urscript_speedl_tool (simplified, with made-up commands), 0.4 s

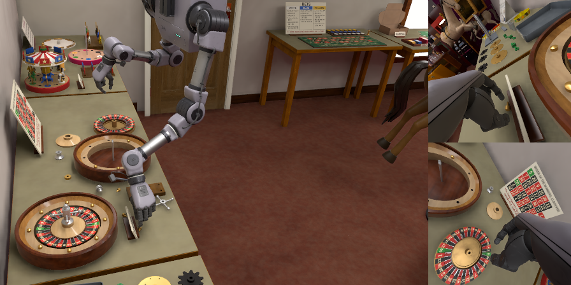R -458 848 1898, 14 93 35, -75 33 -57, 10, tips 15 29 124, 22 64 126, 5 44 74, -11 40 66, -27 38 59. L -186 1037 1171, 1 100 -3, -50 3 86, 17, tips 15 -24 124, 22 -68 125, 5 -44 74, -11 -40 66, -27 -38 59. Base. Camera 1078, 4 50 86, 100 -9 0

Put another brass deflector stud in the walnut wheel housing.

right: speedl(in_tool([0.000, 0.000, 0.000, 0.00, 0.00, 0.00]), a=5)
right: rq_move(228)
right: set_thumb([0.000, 0.000, 0.000])
right: set_index([0.000, 0.000, 0.000])
right: set_middle([0.000, 0.000, 0.000])
right: set_ring([0.000, 0.000, 0.000])
right: set_little([0.000, 0.000, 0.000])
left: speedl(in_tool([0.000, -0.018, 0.042, 0.00, -0.01, -0.16]), a=5)
left: rq_move(211)
left: set_thumb([0.000, 0.000, 0.000])
left: set_index([0.000, 0.000, 0.000])
left: set_middle([0.000, 0.000, 0.000])
left: set_ring([0.000, 0.000, 0.000])
left: set_little([0.000, 0.000, 0.000])
set_base([0.000, 0.000, 0.000])
